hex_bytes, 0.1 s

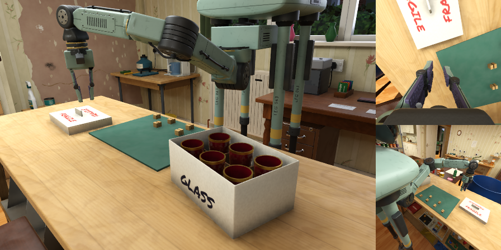R -352 202 891, 1 100 0, 92 0 39, 24. Base. Camera 1208, -1 34 94, 100 3 0

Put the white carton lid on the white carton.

93D7D880E7F27FD73ECC5800800800
